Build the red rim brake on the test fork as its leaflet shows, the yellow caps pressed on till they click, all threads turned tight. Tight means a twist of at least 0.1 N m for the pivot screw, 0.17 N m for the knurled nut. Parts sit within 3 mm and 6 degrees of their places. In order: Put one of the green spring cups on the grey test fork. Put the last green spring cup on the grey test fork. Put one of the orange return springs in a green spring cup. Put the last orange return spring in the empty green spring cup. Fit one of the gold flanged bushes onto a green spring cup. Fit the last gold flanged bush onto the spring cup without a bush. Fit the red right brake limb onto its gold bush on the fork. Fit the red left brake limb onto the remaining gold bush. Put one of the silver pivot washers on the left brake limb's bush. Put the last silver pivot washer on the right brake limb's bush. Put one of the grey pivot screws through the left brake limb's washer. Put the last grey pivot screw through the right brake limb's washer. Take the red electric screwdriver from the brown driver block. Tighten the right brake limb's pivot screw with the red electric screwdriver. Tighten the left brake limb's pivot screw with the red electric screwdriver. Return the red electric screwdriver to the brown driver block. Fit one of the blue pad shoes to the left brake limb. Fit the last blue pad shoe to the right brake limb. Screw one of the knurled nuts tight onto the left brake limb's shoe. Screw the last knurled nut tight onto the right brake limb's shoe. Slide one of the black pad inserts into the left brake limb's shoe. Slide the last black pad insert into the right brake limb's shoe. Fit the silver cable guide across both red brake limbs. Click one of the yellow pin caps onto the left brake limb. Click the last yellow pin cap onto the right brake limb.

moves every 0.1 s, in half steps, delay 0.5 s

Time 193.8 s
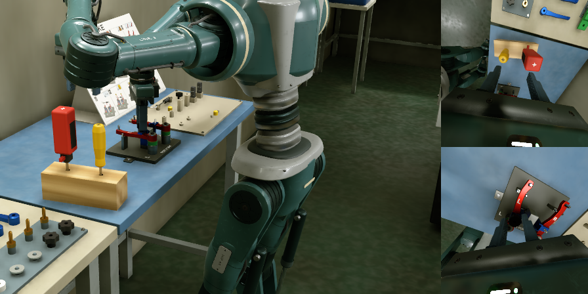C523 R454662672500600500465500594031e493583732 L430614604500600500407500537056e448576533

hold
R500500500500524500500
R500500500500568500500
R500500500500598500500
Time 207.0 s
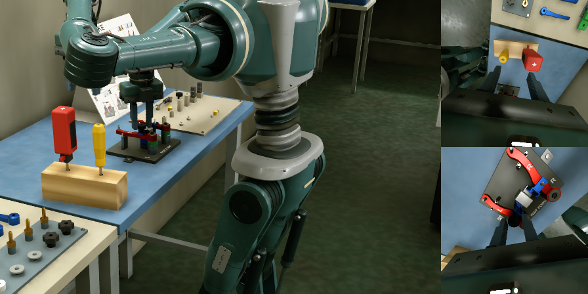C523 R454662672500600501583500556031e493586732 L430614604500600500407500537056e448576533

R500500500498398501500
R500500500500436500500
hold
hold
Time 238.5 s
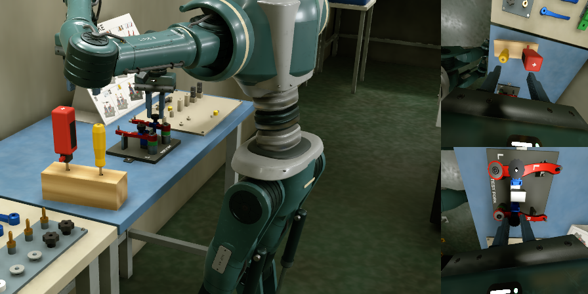C523 R462662692500600500402500520023e515613745 L430614604500600500407500537056e448576533

hold
hold
R500500500500476500500
R500500500500434500500
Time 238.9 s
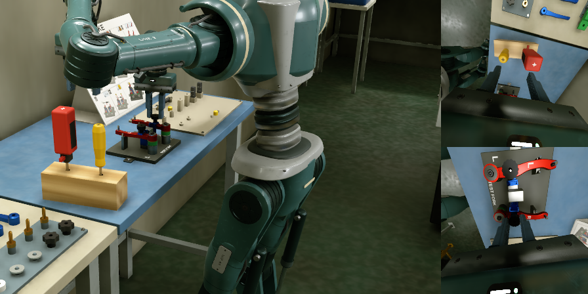C523 R462662692500600500402500521024e515613745 L430614604500600500407500537056e448576533

R500500500500402500500
R500500500500392500500
R500500500500392500500
R500500500502392499500
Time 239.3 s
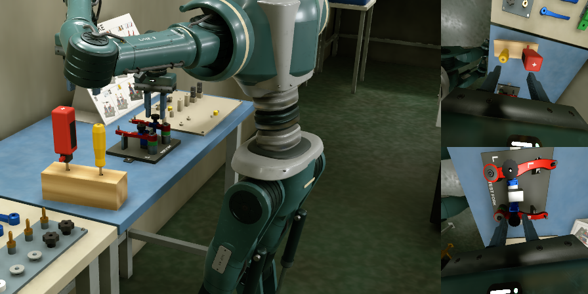C523 R462662692500600500402500520031e515613745 L430614604500600500407500537056e448576533

R500500500500392500500
R500500500499392498500
R500500500499390498500
R499500498500392500500
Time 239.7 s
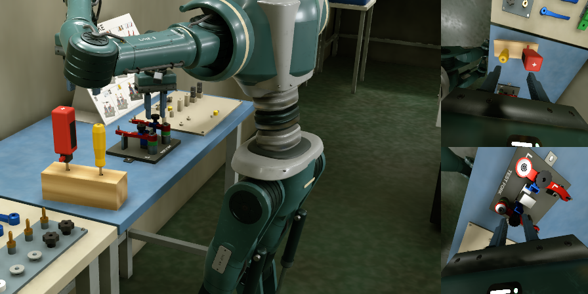C523 R462662692500600500412500452031e514609746 L430614604500600500407500537056e448576533

R500500500500392500500
R500500500500390500500
R502500499500392500500e495476504
R500500500500392500500
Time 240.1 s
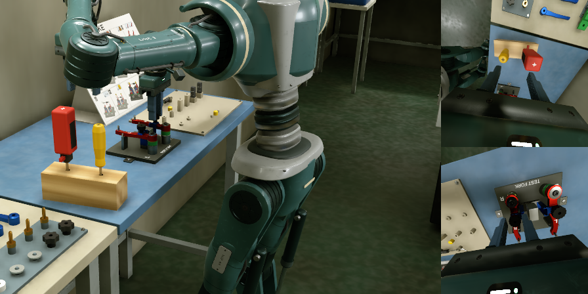C523 R462662692501600501474501403031e512604747 L430614604500600500407500537056e448576533

R500500500499392498500
R500500500499392498500
R500500500500394500500
R500500500500392500500
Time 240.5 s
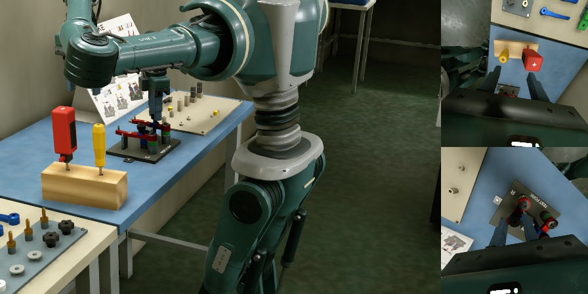C523 R462662692500600501552501415031e511600748 L430614604500600500407500537056e448576533

R500500500499392498500
R500500500499392498500
R500500500500390500500
R500500500500390500500
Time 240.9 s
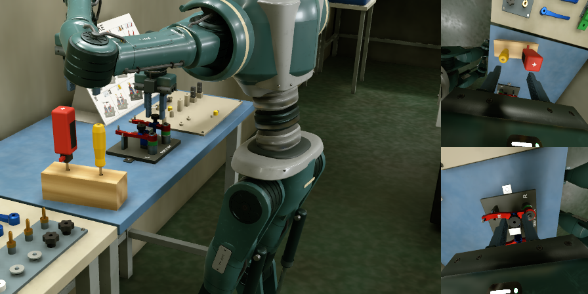C523 R462662692500600501598500478031e510596748 L430614604500600500407500537056e448576533

R500500500500392500500
R500500500499394498500
R500500500499392498500
R500500500500390500500
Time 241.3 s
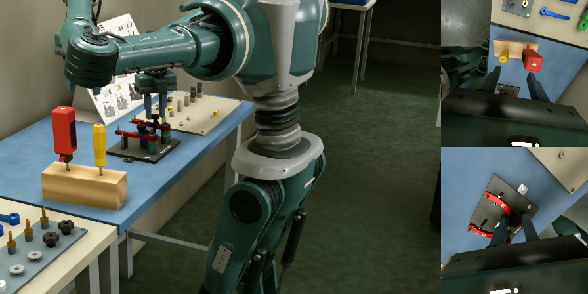C523 R462662692500600501583500555031e509593748 L430614604500600500407500537056e448576533

R502500499500416500500
R502500499500460500500
hold
hold
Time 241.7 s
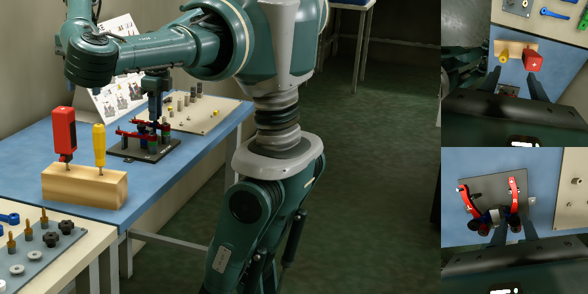C523 R462662692500600500518500598031e508590748 L430614604500600500407500537056e448576533

R498500501500500500489
hold
hold
hold
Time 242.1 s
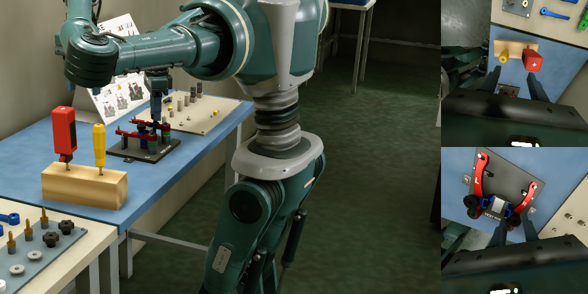C523 R462662691500600500470500595031e508588748 L430614604500600500407500537056e448576533

R500500500500524500500e497492499
R500500500500568500500
R500500500500598500500
R500500500500608500500
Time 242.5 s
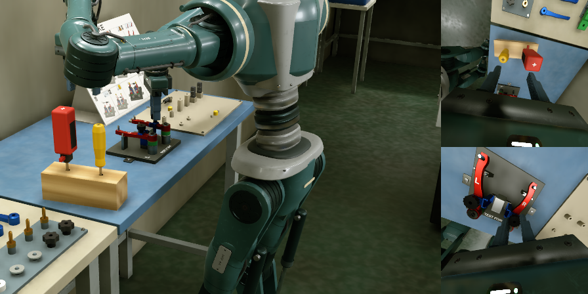C523 R462662692500600500470500595023e508588748 L430614604500600500407500537056e448576533

R500500500500608500500
R500500500500608500500
R500500500501608502500
R501500502501608502500
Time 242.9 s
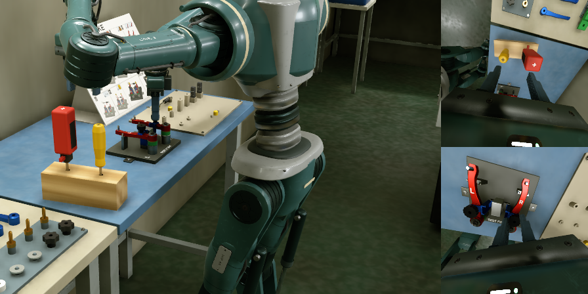C523 R462662692500600500502500600023e508588748 L430614604500600500407500537056e448576533

R501500502500608500500
R501500502500610500500
R501500502500610500500
R501500502500608500500
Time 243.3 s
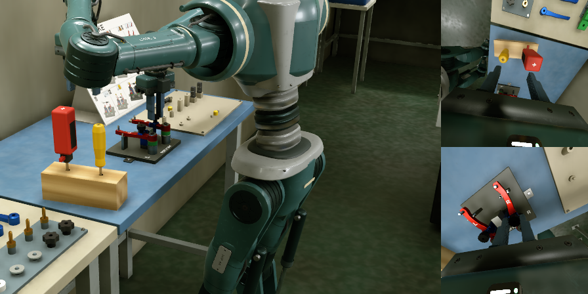C523 R462662691500600501580500560023e508591748 L430614604500600500407500537056e448576533

R501500502502608499500
R501500502502608499500
R500500500500608500500
R500500500500608500500
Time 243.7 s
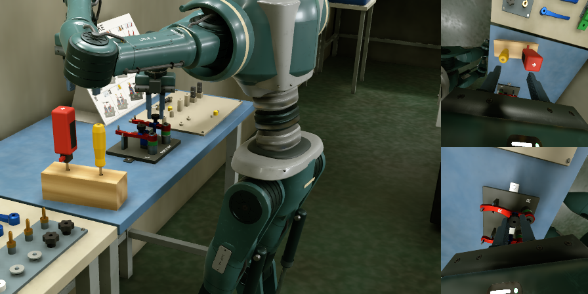C523 R462662691500600500599500484023e510595748 L430614604500600500407500537056e448576533

R500500500500608500500
R500500500503608501500
R500500500503608501500
R500500500500608500500
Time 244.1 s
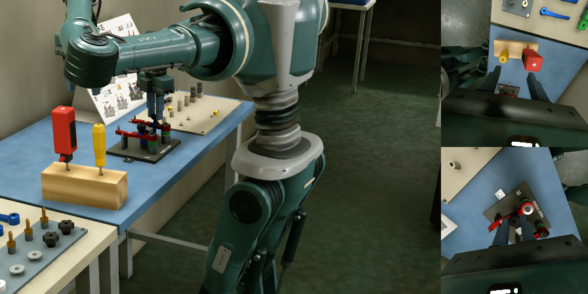C523 R462662692500600501565500424023e510598748 L430614604500600500407500537056e448576533

R500502500500608500500
R501500502500608500500
R500500500501608502500
R500500500501608502500e505516496
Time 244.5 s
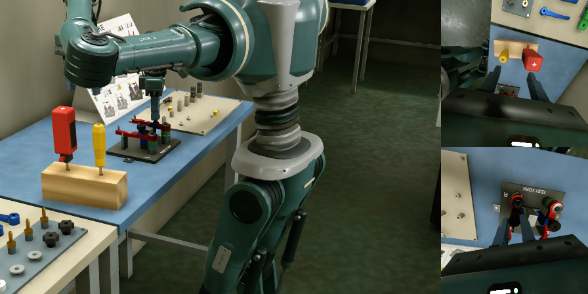C523 R462662692500600501491501400023e511602747 L430614604500600500407500537056e448576533

R500500500500608500500
R500500500500608500500
R500500500500584500500
R500500500500540500500
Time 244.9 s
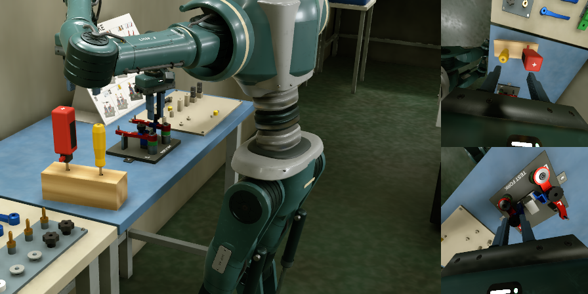C523 R462662692501600500422501438023e513607746 L430614604500600500407500537056e448576533

hold
R500500500500502500500
hold
hold
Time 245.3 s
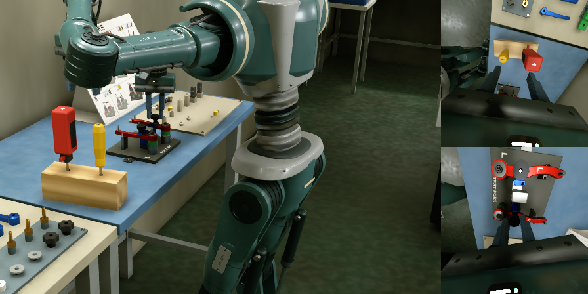C523 R462662692500600500401500512023e514611745 L430614604500600500407500537056e448576533

R500500500500498500508
hold
R500500500500500500500
hold
R500500500500476500500
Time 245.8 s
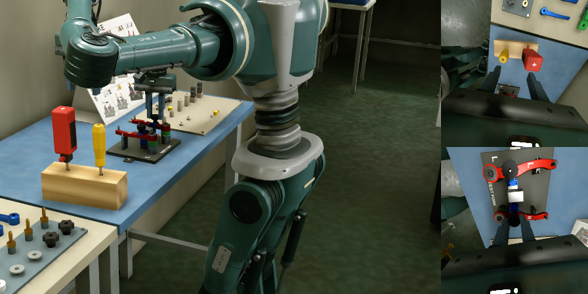C523 R462662692500600500402500522023e515613745 L430614604500600500407500537056e448576533

R500500500500434500500
R500500500500402500500
R500500500500394500500
R500500500500392500500
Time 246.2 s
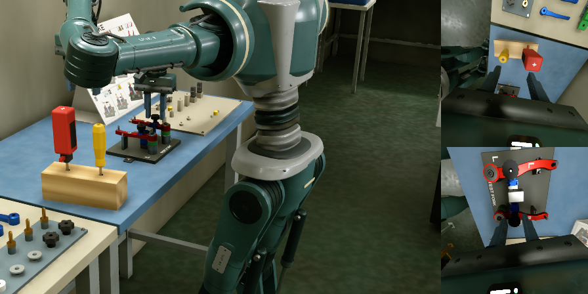C523 R462662691500600500402500522031e515613745 L430614604500600500407500537056e448576533

R501500502502392499500
R500500500500390500500
R500500500500390500500
R500500500499392498500
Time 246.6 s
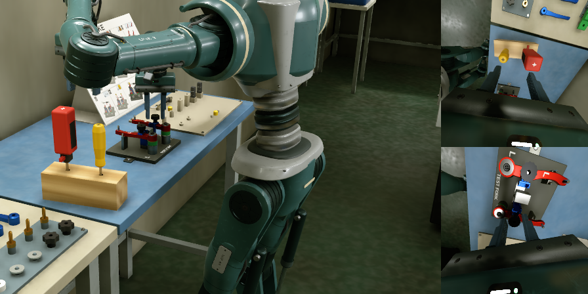C523 R462662692500600500402501480031e514610746 L430614604500600500407500537056e448576533

R500498500499392498500
R499500498500392500500
R500500500500392500500
R500500500500392500500
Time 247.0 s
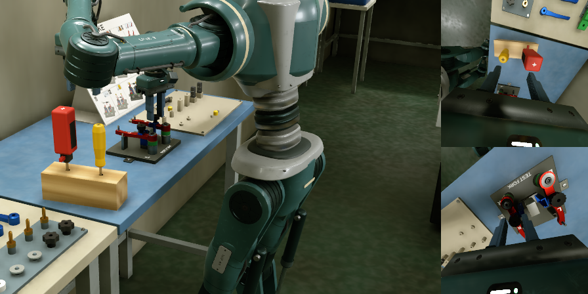C523 R462662692500600501447501415031e512605747 L430614604500600500407500537056e448576533

R500500500500392500500e492474501
R502500499499392498500
R500500500499392498500
R500500500500392500500
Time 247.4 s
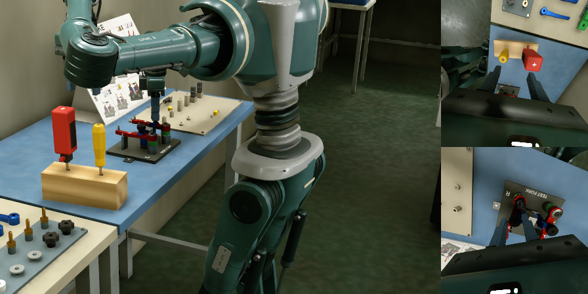C523 R462662692500600501534501406031e511600748 L430614604500600500407500537056e448576533

R500500500500392500500
R500500500499392498500
R500500500499392498500
R500500500500390500500
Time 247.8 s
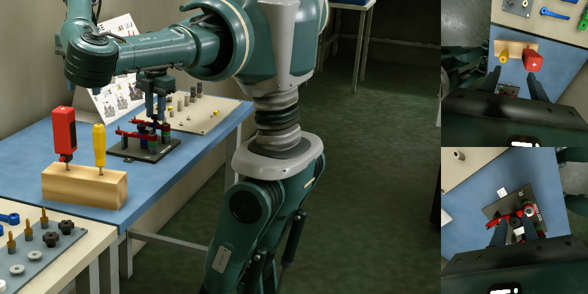C523 R462662692500600501587500450031e510596748 L430614604500600500407500537056e448576533

R500500500500392500500
R500500500500392500500
R500500500499392498500
R500500500499392498500
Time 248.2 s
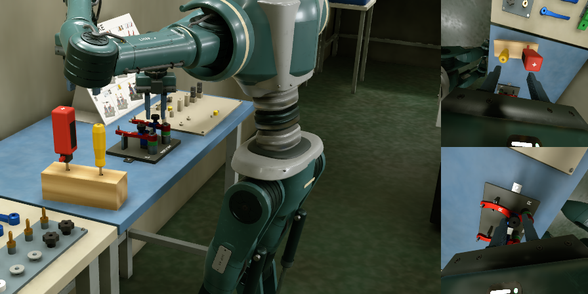C523 R462662692500600501593500537031e509592748 L430614604500600500407500537056e448576533

R500500500500392500500
R502500499500416500500
R500498500500458500500
hold
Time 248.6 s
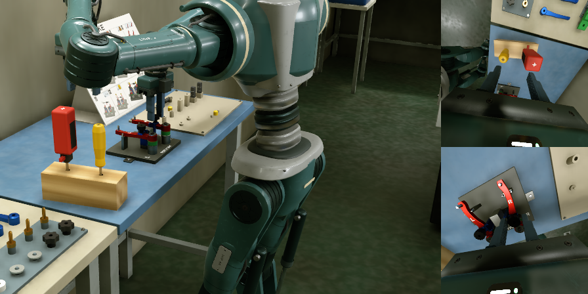C523 R462662692500600501537500593031e508590748 L430614604500600500407500537056e448576533

hold
R500500500500502500489
hold
R500500500500500500500
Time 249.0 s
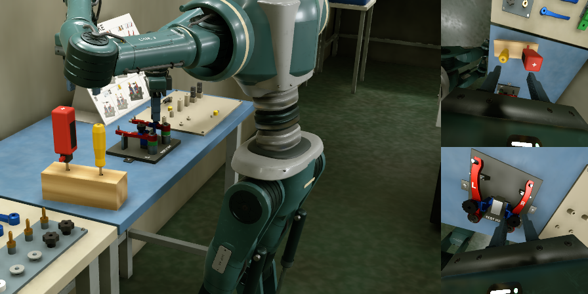C523 R462662692500600500471500596031e508588748 L430614604500600500407500537056e448576533

hold
R500502500500524500500
R500502500500566500500
R500502500500598500500e499506498
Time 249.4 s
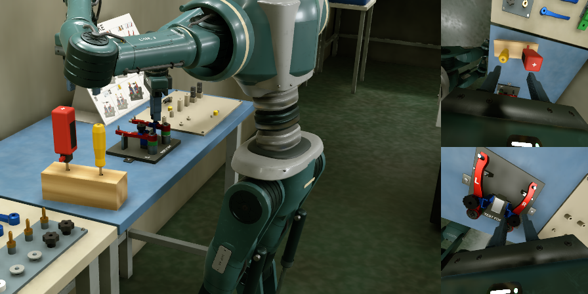C523 R462662692500600500470500595030e508588748 L430614604500600500407500537056e448576533

R500502500500608500500
R500502500501608502500
R500502500501608502500
R500502500500608500500
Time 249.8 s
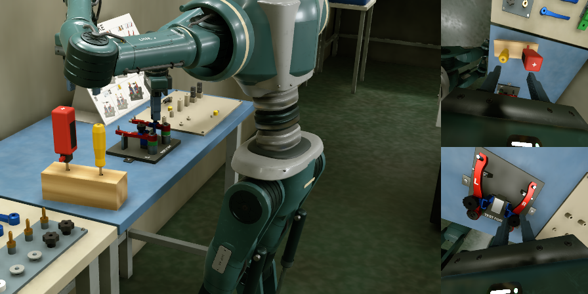C523 R462662692500600500476500597023e508588748 L430614604500600500407500537056e448576533

R501502502500608500500
R501502502500608500500
R501502502500610500500
R501502502500610500500
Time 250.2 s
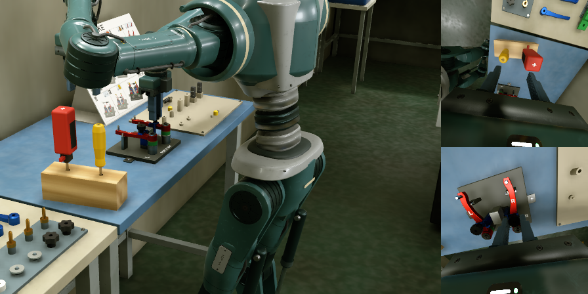C523 R462662691500600501549499587023e508590748 L430614604500600500407500537056e448576533

R501502502500608500500
R501502502502608499500
R501502502502608499500
R501502502503608501500
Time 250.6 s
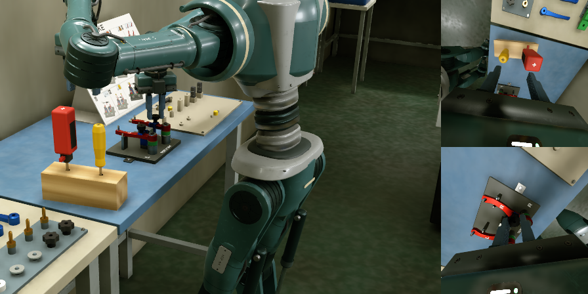C523 R462662691500600501597500525023e509593748 L430614604500600500407500537056e448576533

R501502502501608502500
R501502502500608500500
R501502502500608500500
R500502500502608499500
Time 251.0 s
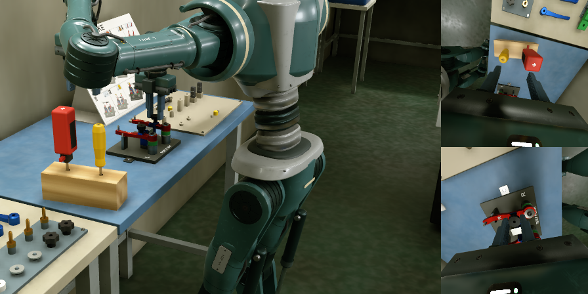C523 R462662691500600500585500447023e510597748 L430614604500600500407500537056e448576533

R500502500502608499500
R500502500500610500500e506514498
R500502500501610502500
R500502500501608502500
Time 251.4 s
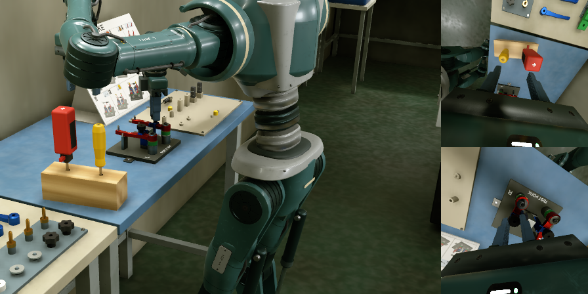C523 R462662692500600500521500402023e511601748 L430614604500600500407500537056e448576533

R500502500500608500500
R500502500500608500500
R500502500500608500500
R500502500500584500500
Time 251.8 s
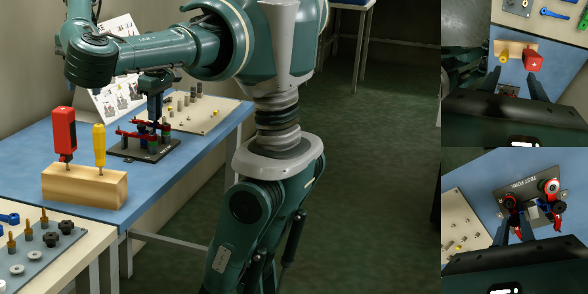C523 R462662692501600500444501417023e512605747 L430614604500600500407500537056e448576533

R499502498500542500500
hold
hold
hold
